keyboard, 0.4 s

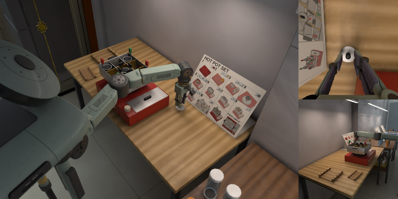R 191 1030 1075, 0 100 0, -75 0 -66, 32. Base. Camera 1080, 0 68 73, 100 0 0

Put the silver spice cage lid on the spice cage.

> f12
